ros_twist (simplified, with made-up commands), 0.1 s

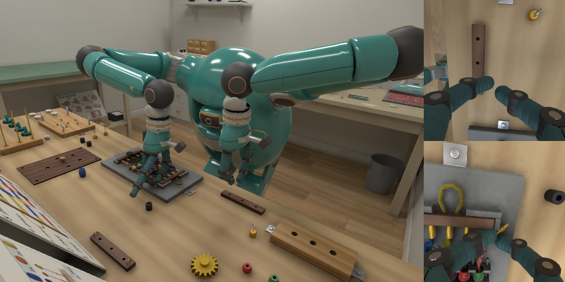R 447 45 32, 10 2 -99, 98 17 11, 45, tips 0 -6 144, 12 104 128, -12 8 147. L 381 243 93, -7 0 -100, 100 0 -7, 48, tips 0 9 145, 12 -9 146, -12 -103 128. Base. Camera 851 517 434, -73 -54 -42, -60 80 4

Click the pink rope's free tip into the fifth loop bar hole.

right_twist: {linear: {x: 0.007, y: 0.006, z: -0.006}, angular: {x: 0.00, y: 0.00, z: 0.00}}
right_gripper: {position: 0.042}
right_thumb: {thumb_x: 0.000, thumb_y: 0.011, thumb_z: -0.009}
right_index: {index_x: 0.000, index_y: 0.000, index_z: 0.000}
right_middle: {middle_x: 0.000, middle_y: 0.000, middle_z: 0.000}
left_twist: {linear: {x: 0.000, y: 0.000, z: 0.000}, angular: {x: 0.00, y: 0.00, z: 0.00}}
left_gripper: {position: 0.048}
left_thumb: {thumb_x: 0.000, thumb_y: 0.000, thumb_z: 0.000}
left_index: {index_x: 0.000, index_y: 0.000, index_z: 0.000}
left_middle: {middle_x: 0.000, middle_y: 0.000, middle_z: 0.000}
cmd_vel: {linear: {x: 0.000, y: 0.000}, angular: {z: 0.00}}
